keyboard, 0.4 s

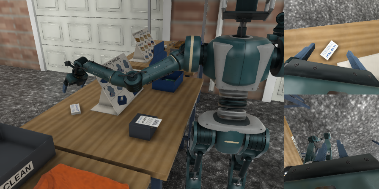R 757 346 1272, 0 100 0, 98 0 -19, 33. L -405 511 1208, -43 82 39, 68 1 73, 105. Base. Camera 666, 0 42 91, 100 1 0

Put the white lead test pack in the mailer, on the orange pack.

L> d4 f50 w4 q1
